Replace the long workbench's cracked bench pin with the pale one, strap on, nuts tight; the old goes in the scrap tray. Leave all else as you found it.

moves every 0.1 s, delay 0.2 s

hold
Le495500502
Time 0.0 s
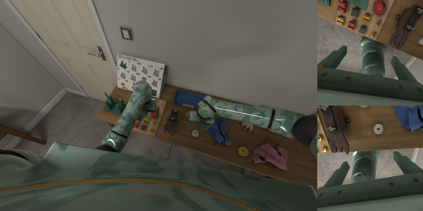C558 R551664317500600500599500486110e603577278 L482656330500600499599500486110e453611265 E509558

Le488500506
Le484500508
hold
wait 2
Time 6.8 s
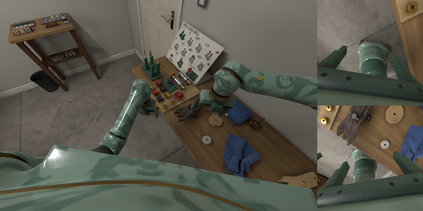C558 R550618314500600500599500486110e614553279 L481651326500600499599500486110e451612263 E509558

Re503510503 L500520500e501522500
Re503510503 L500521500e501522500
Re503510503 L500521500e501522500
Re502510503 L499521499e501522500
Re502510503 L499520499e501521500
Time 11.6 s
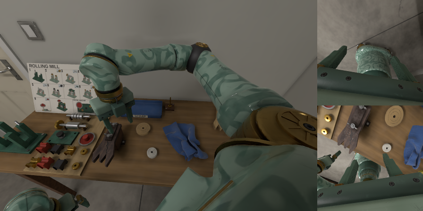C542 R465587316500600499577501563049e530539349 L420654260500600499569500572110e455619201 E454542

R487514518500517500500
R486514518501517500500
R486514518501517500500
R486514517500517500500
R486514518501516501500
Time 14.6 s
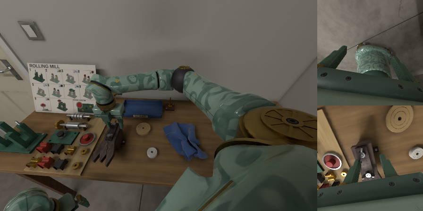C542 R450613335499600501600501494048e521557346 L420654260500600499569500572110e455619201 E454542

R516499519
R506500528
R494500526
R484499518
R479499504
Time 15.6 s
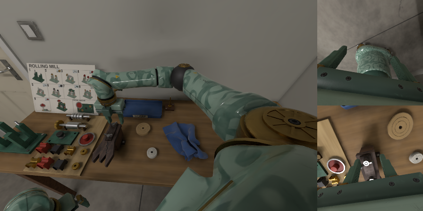C542 R448613340500600500600500494048e521555346 L420654260500600499569500572110e455619201 E454542

R522500495
R523500507
R516500519
R506499527
R494499526
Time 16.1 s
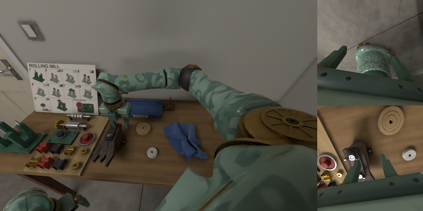C542 R456612336499600500600501495048e528556348 L420653260500600499569500572110e455619201 E454542

R485500518
R479499504
R478499492
R485499480
R495499472
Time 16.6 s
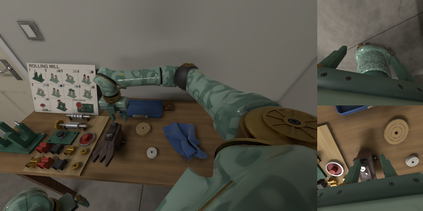C542 R450612344500600500600500494047e524555347 L420653260500600499569500572110e455619201 E454542

R507499473
R516499481
R521500495
R522500507
R516499519
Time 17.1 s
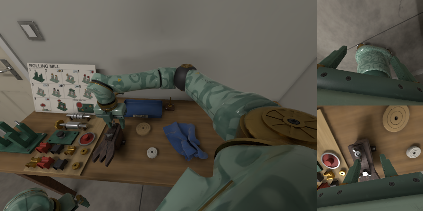C542 R452612334499600501600501494048e523555347 L420654260500600499569500572110e455619201 E454542

R506499527
R494499526
R485499518e486501497
R479499504
R479500494
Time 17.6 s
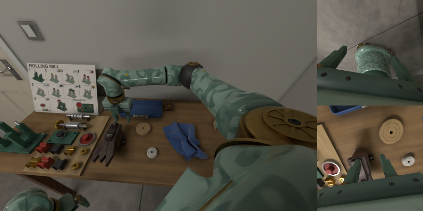C542 R455612344500600500600500494047e528554348 L420653260500600499569500572110e455619201 E454542

R486499491
R494499492500499501500
R495500497500493501500
R492502501500487500500
R493504497500484500500
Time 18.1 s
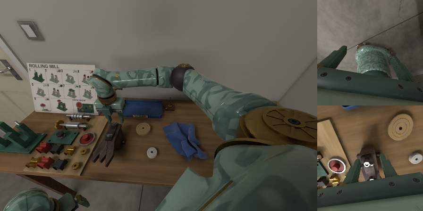C542 R447612342499600500600501496048e521555346 L420654260500600499569500572110e455619201 E454542

R496506491500485500500
R499504492500491500500
R500501497500497500500
hold
hold
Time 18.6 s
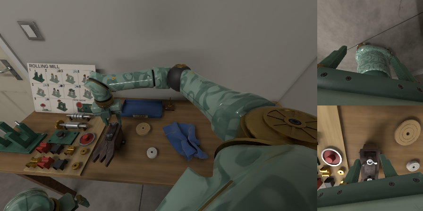C542 R445614340500600500598500519048e518555345 L420654260500600499569500572110e455619201 E454542

R501499499500500500460
R501499499500500500460
R500499500500500500461
hold
R500494500
R500485500
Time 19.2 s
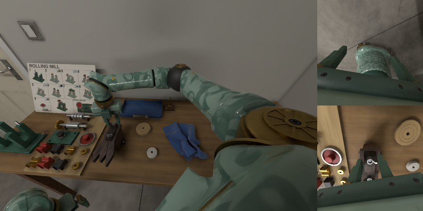C542 R445614340500600500598500519036e518555345 L420654260500600499569500572110e455619201 E454542

R507482499500501500500
R519486497500503500500
R531500496500506500500
R538518495500508500500
R540533494500509500500
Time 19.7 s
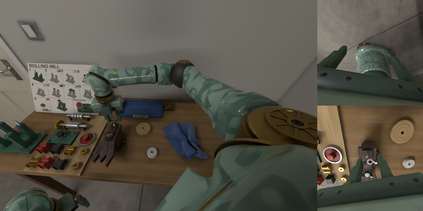C542 R449608340500600500599500517036e522551347 L420654260500600499569500572110e455619201 E454542

R537540495500510500500e535525499
R531544496500510499500
R523546497500509499500
R514540498500506500500
R506530499
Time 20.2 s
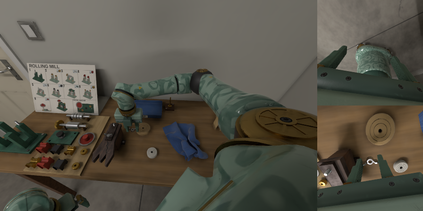C542 R468626337500600500600500500036e540562348 L420654260500600499569500572110e455619201 E454542

R502518500
hold
hold
hold
R500500499500500500511
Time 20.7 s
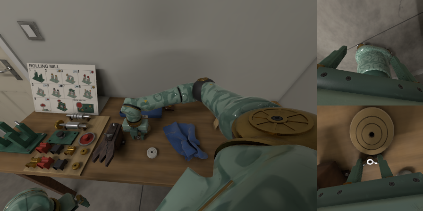C542 R472639337500600500600500494036e542568346 L420654260500600499569500572110e455619201 E454542

hold
hold
R500500500
R500493500
R500481500
R499468499
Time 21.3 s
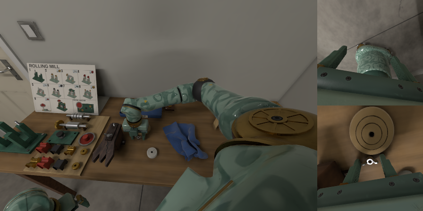C542 R472640337500600500600500494047e542568346 L420654260500600499569500572110e455619201 E454542

R496459498
R490456495
R484457492
R476462488
R469469486
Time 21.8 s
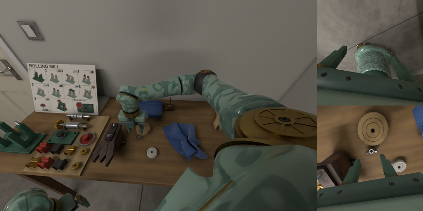C542 R469623336499600501600501494047e541560348 L420654260500600499569500572110e455619201 E454542

R464478483
R460488481e458499492
R463496483
R472503486
R483505492
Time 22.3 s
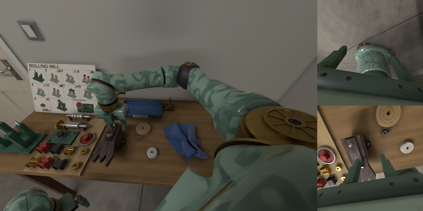C542 R452608328500600500600500494047e523554347 L420654260500600499569500572110e455619201 E454542

R493503496
R499501499
hold
hold
R504502508
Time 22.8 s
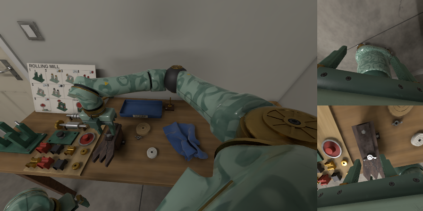C542 R444610324500600500600500494047e514555344 L420654260500600499569500572110e455619201 E454542

R509505515
R509510512499501500500
R506513504
R502509496500500500500
R501504491
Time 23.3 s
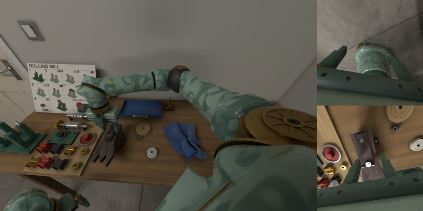C542 R447612328500600500600500494047e518556345 L420654260500600499569500572110e455619201 E454542

R500500489
R499499488
R498497482
R499495480
R507495482
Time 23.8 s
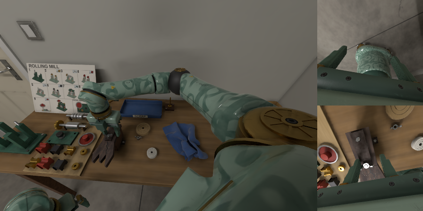C542 R447615325500600500600500493047e517558344 L420654260500600499569500572110e455619201 E454542

R516496487
R522497496
R522498506e522501506
R516499519e520501505
R506500528
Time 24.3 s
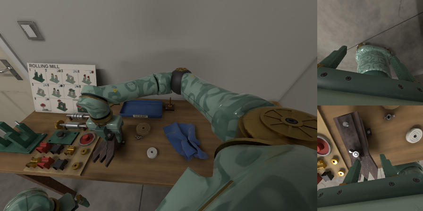C542 R452613318499600500600501494048e520558345 L420654260500600499569500572110e455619201 E454542

R494500526
R484499517
R478499504
R478499493
R485499481
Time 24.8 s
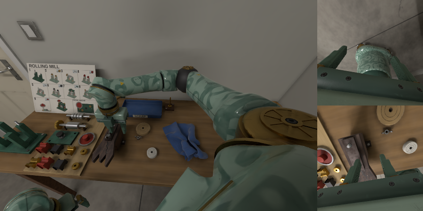C542 R453613329500600499600500494047e523557346 L420654260500600499569500572110e455619201 E454542

R494499472
R507500473
R517500481
R522499495
R522499507
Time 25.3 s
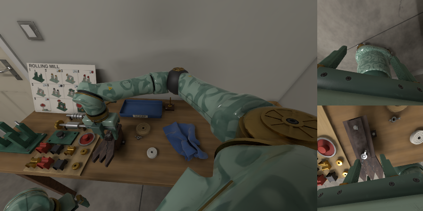C542 R448612319500600500600500494048e517558344 L420654260500600499569500572110e455619201 E454542

R516499519
R506499527
R494500526e501500500
R484500518
R479499504
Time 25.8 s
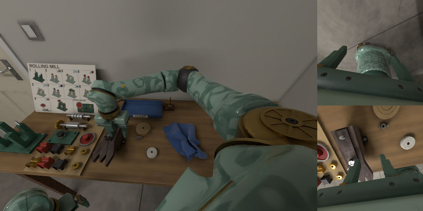C542 R456612325500600499600500494047e525557347 L420654260500600499569500572110e455619201 E454542

R478499492
R485499480
R494499472
R507499473
R517499481
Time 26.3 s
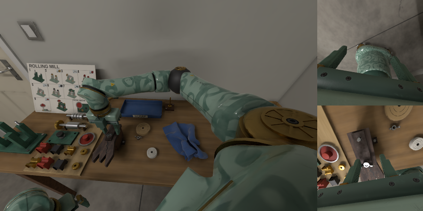C542 R447612325500600500600500494047e517557344 L420654260500600499569500572110e455619201 E454542

R522500495
R522500506
R516500519
R506499527
R494499526
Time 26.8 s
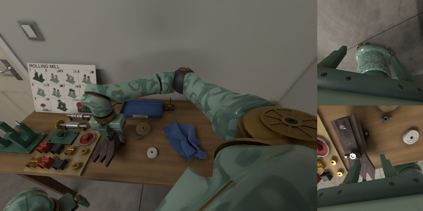C542 R454612319499600500600501494048e523558346 L420654260500600499569500572110e455619201 E454542

R484499518
R479499504
R479499494e480504494
R486499491
R494500491500499501500
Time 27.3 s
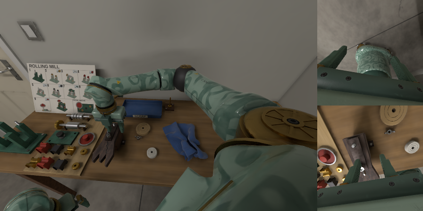C542 R450612329500600499600500494047e521556346 L420654260500600499569500572110e455619201 E454542

R496501497500493501500
R493502501500487500500
R493504497500484500500
R495505491500485500500
R499503492500491500500
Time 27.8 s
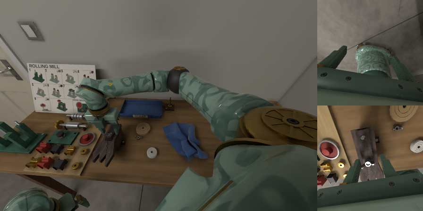C542 R445612326500600500600500504047e516556344 L420654260500600499569500572110e455619201 E454542

hold
hold
R500500500
R500500499500500500460
R500499499500500500460
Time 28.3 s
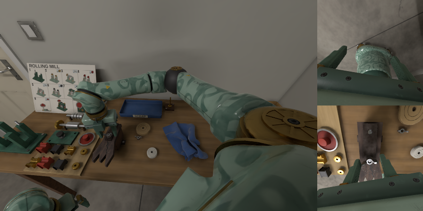C542 R444614324500600499598500518047e514556344 L420654260500600499569500572110e455619201 E454542

R500499500500500500461
hold
R500498500
R500490500
R503482500
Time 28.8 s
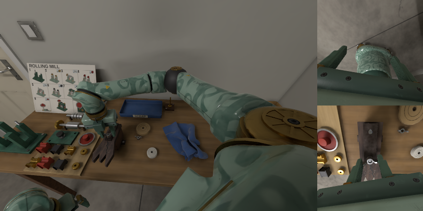C542 R444614324500600499598500518036e514556344 L420654260500600499569500572110e455619201 E454542

R513483500500502500500
R525492501500504500500
R536510503500506500500
R541527503500509500500
R540537502500510500500
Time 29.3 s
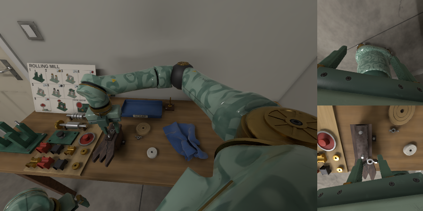C542 R451609325499600500599501514036e519553346 L420654260500600499569500572110e455619201 E454542

R535542502500510499500e534525498
R527545502500509499500
R519545501501508500500
R510536501
R504524500
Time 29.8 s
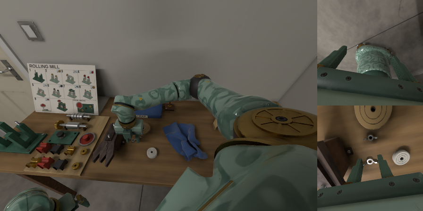C542 R469631326500600500600500496036e538565347 L420654260500600499569500572110e455619201 E454542

R501511500500500500500
R499503500
hold
hold
R500500499500500500511
hold
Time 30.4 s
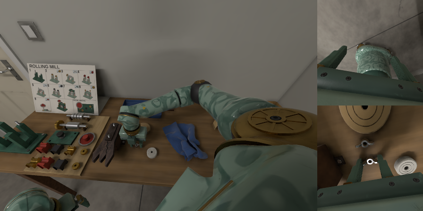C542 R471640327500600500600500494036e540570345 L420654260500600499569500572110e455619201 E454542

hold
R500500500
R500497500
R500486500
R498472500
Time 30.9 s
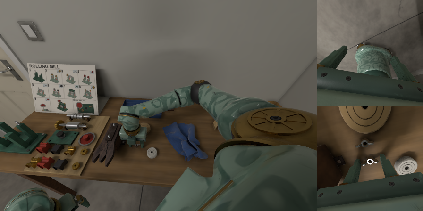C542 R471640326500600500600500494047e540570345 L420654260500600499569500572110e455619201 E454542

R494460501
R488455502
R478458504
R469464506
R461472508
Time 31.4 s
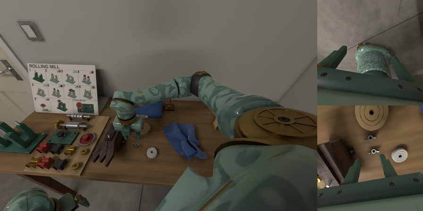C542 R467622327500600500600500494047e538562348 L420654260500600499569500572110e455619201 E454542

R458480509
R462489508
R471495506500500501500e475500493
R484498504
hold
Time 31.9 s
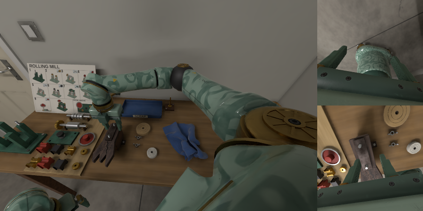C542 R447610331501600500600499494047e520555346 L420654260500600499569500572110e455619201 E454542

hold
hold
R500510500
R500519500
R501520500
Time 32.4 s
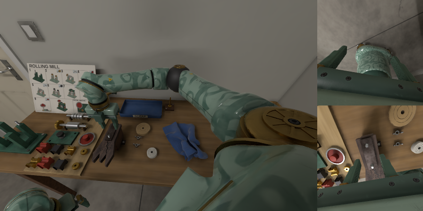C542 R444611332500600500600500494047e516555345 L420654260500600499569500572110e455619201 E454542

R501515500
hold
R500502499
hold
R500500499500500500460
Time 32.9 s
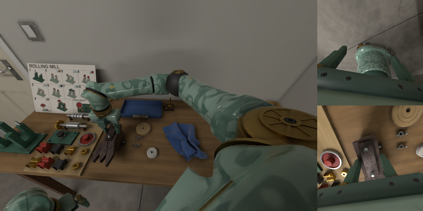C542 R444618332500600500600500494047e517559344 L420654260500600499569500572110e455619201 E454542

R501499500500500500460
R501499500500500500467
hold
hold
hold
R500492500
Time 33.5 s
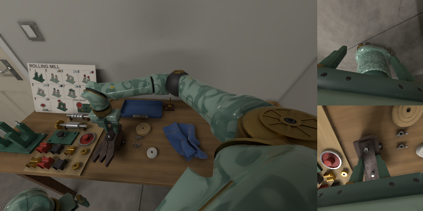C542 R445618332500600500600500494029e517559344 L420654260500600499569500572110e455619201 E454542

R500485500
R500480499
R502479497
R512484489
R523491480
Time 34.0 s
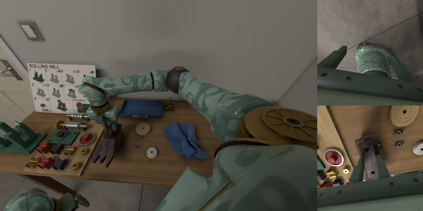C542 R445612332500600500600500494029e517557344 L420654260500600499569500572110e455619201 E454542

R531501473e522508505
R535511468
R535521468
R534526470
R531532473
